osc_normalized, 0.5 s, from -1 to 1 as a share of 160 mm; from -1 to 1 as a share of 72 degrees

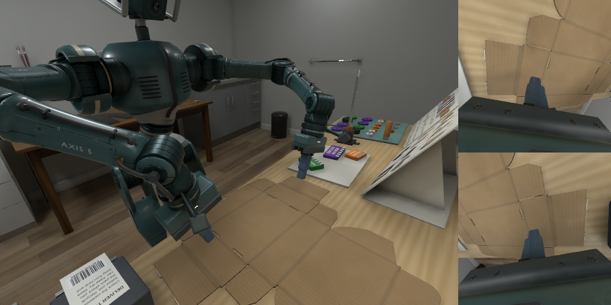R 490 -188 883, 3 31 -95, -9 -95 -31, 0. L 529 156 883, -3 -30 -95, -10 -95 30, 0. Base. Camera 773 -396 1224, -64 65 -41, 73 68 -5

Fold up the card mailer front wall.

[0.028, 0.040, -0.337, 0.000, 0.000, 0.000, 1.00, -0.021, -0.048, -0.340, 0.000, 0.000, 0.000, 1.00, 0.000, 0.000, 0.000]
